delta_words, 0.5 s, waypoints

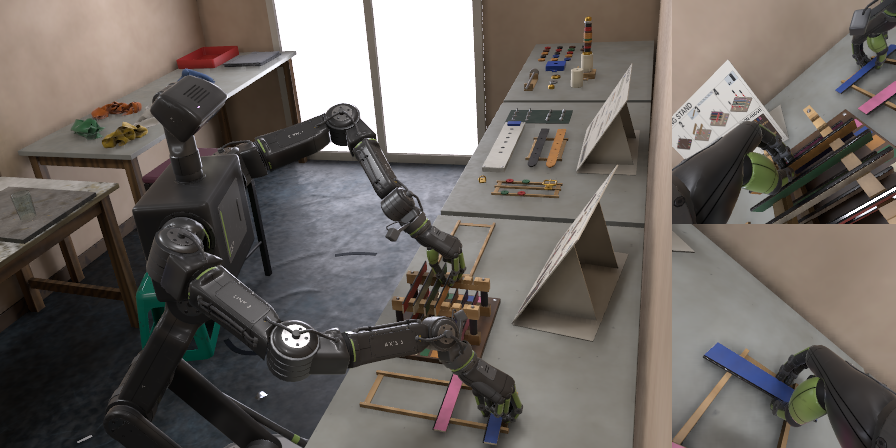R 198 1032 1108, 0 100 1, 93 0 -38, 25, tips 15 27 125, 24 66 126, 6 67 125, -10 42 61, -22 40 55. L 155 922 1456, 6 100 -2, -91 6 40, 1, tips 15 -38 124, 24 -54 125, 7 -54 125, -10 -43 56, -22 -41 51. Base. Camera 1051, -6 45 89, 99 13 0

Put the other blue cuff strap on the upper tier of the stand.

R down 1 tipaway 0 close 15t501505499i500498499m500499500r500500501l500500500 L up 13 open 8t500503500i500496500m500494500r500502504l500500503 B500500500
